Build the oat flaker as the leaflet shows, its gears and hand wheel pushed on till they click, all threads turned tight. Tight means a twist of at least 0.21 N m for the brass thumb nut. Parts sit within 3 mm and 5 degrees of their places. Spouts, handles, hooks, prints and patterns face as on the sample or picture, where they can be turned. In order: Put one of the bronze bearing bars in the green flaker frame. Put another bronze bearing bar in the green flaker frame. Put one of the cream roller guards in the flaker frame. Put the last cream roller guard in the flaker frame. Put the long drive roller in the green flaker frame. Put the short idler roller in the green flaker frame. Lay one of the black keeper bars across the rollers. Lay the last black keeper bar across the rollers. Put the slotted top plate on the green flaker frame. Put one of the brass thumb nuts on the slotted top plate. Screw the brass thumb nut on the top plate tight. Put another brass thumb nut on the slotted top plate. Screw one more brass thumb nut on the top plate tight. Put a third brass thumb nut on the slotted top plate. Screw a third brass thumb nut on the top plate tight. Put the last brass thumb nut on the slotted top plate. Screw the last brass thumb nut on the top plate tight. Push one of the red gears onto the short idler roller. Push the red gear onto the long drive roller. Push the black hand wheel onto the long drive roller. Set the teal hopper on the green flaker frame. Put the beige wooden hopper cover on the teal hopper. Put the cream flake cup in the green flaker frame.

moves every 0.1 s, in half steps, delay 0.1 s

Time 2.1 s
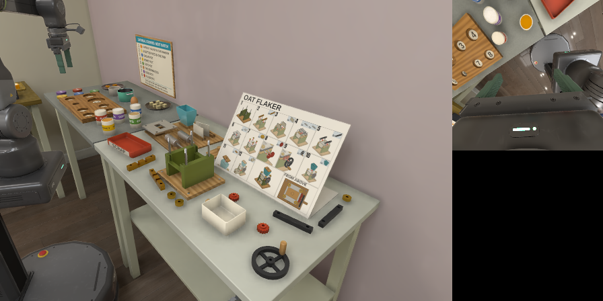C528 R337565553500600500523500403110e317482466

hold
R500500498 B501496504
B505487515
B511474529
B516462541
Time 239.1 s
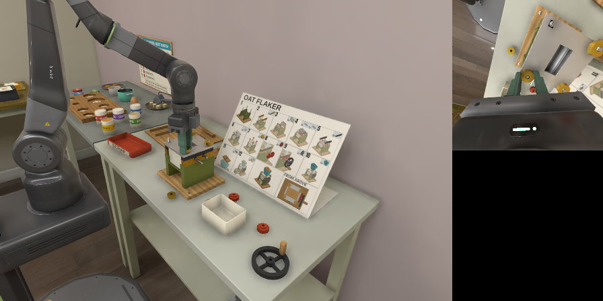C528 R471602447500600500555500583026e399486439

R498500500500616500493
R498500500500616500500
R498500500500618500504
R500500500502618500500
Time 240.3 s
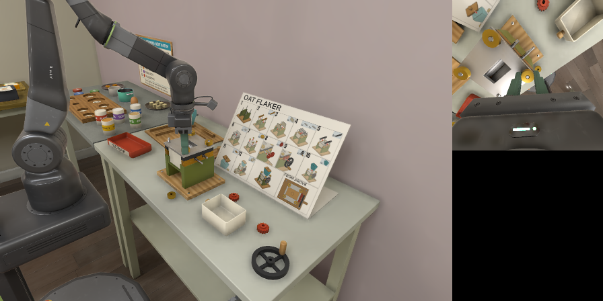C528 R471602447500600500486500401025e399486439

R502498498500616498500
R502498496500616498500
R502498496500618500500
R500498496500618500500
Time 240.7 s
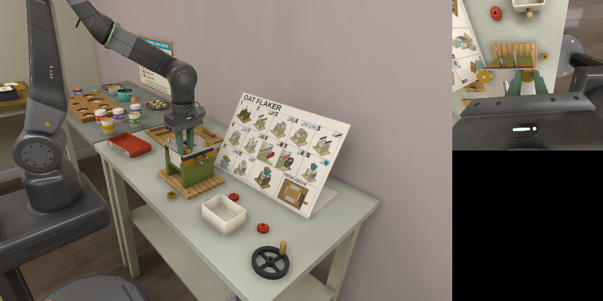C528 R471602447500600500414500449025e400486439

R500500496500618498500
R500500496498618500500
R500500496498616500500
R500498496500616500500
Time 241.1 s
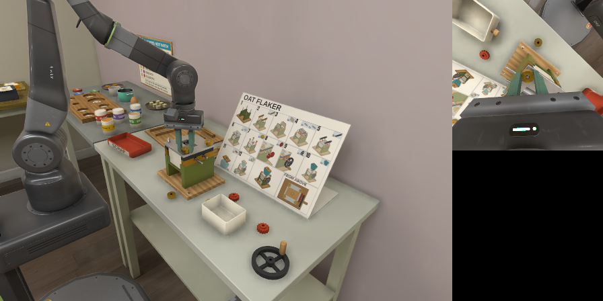C528 R471603448500600500406500535025e400486439

R498498496500602500510
R498498496498518500508
R498498496498428500500
R498498496500390500500
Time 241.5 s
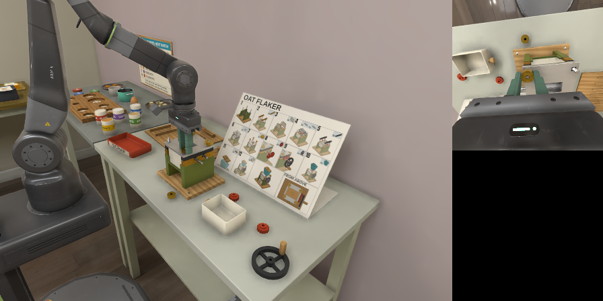C528 R471602447500600500426500567034e400486439

R498500498500382500500
R498500500500382500500
R498500502500382500500
R500498500500384500500
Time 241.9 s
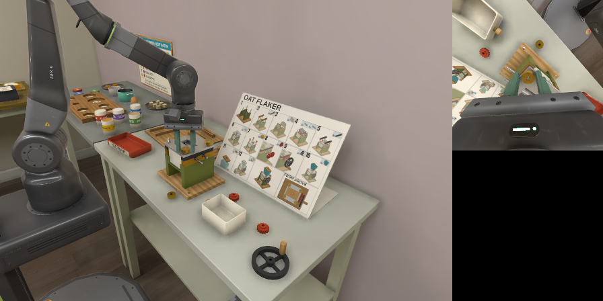C528 R471603447500600500401500484033e400486439

R500498500500384500500
R498500500500382500500
R498500500500382500500
R498498500500384498500
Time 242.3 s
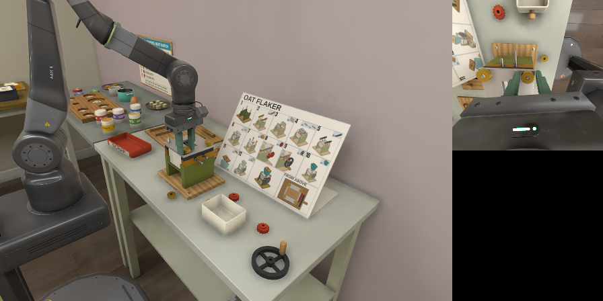C528 R471603447500600500451500413033e400486439

R498498500500384498500
R498500500498382500500
R500500500498382500500
R500498502500382500500
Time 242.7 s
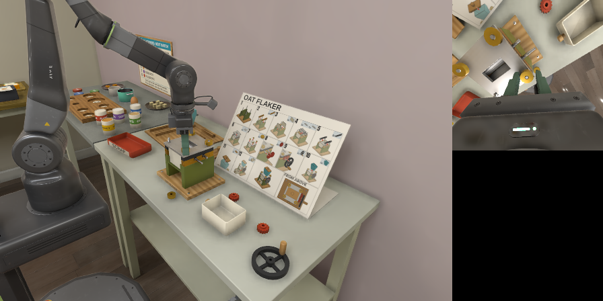C528 R471603447501600500537500407033e399486439

R498498500500384500500
R498500500500384500500
R498500500498382500500
R498498500498382500500
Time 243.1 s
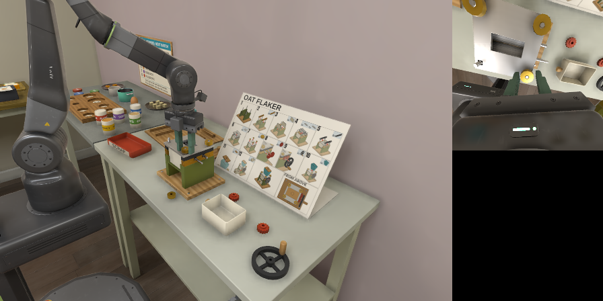C528 R471603447500600500596500471033e399486439

R498498500500384500500
R498500500500384500500
R498500500500382500500
R498498500500382500500
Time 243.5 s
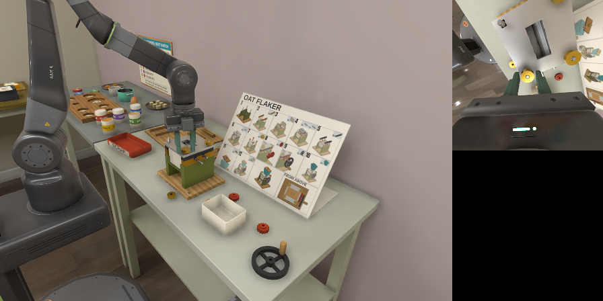C528 R471603447500600500582500557033e400486439

R500498500500384500500
R500500500500384500500
R498500500500390500500
R498500500500432500500
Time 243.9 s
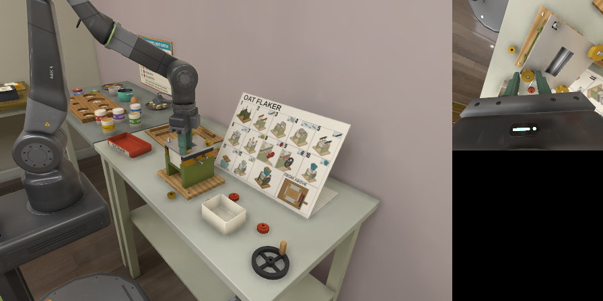C528 R472603447500600500508500600033e400486439

R498498500500478500500
hold
R498500500500500498500
R498500500
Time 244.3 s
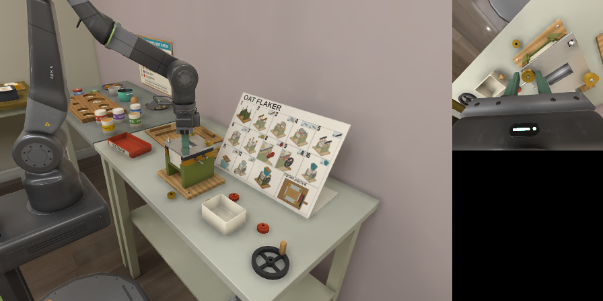C528 R471602447500600500488500599033e400486439

R498498500500500500500
hold
R498500500500508500488
R498500500500550500500
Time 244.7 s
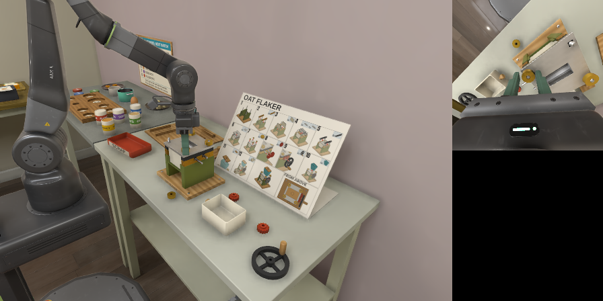C528 R471602447500600500489500599033e399486439

R498500500500594500500
R500498500500614500500
R500498500500616500500
R498498498500616500500
